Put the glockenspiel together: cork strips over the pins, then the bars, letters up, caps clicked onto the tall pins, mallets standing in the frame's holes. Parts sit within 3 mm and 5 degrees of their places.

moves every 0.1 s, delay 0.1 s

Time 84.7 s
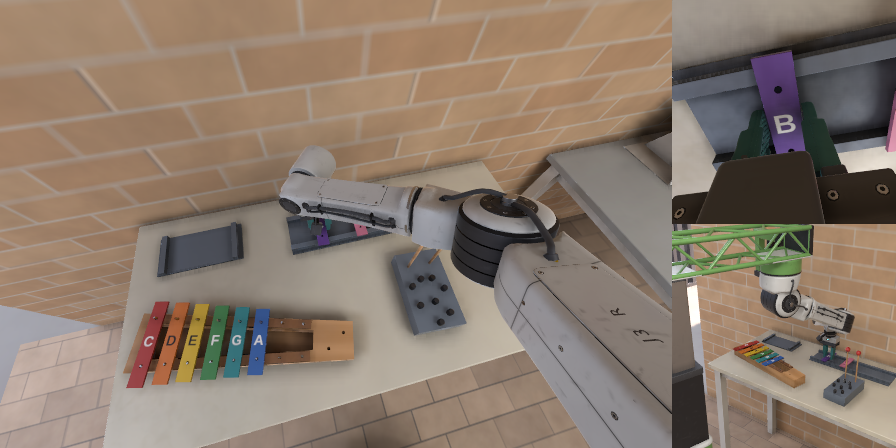C559 R489656341500600500597500522029e549569287

hold
R500498499
R500488499e506492504
R500476499
R499467494
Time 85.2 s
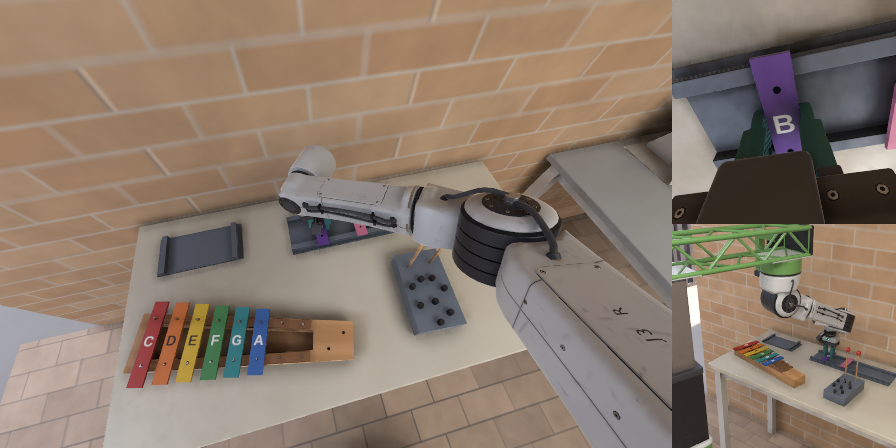C559 R489653341500600500597500522029e552566288

R497467486500501500500
R494476473500502500500e518494501
R491488460499504500500e516501497
R489496453499505500500e512508495
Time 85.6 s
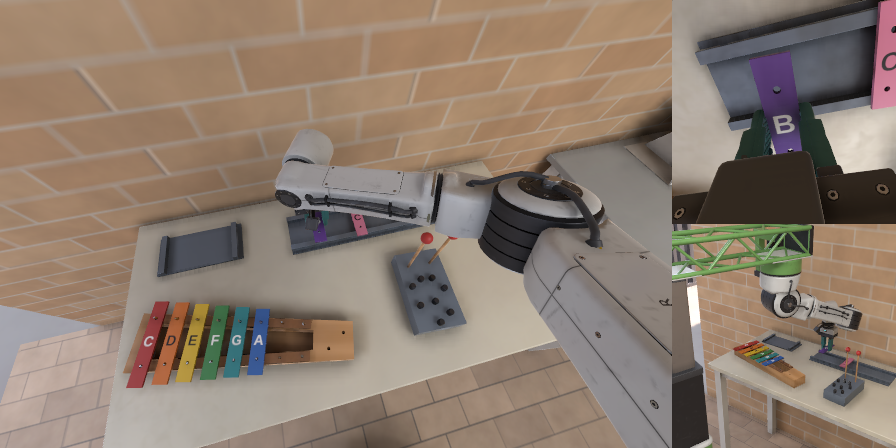C559 R487641332500600500598500520029e560564289

R488499451499504500500e509512493
R488500451500504500500e506512493
R488499451500504500500e503512493
R488500450500505500500e501513493
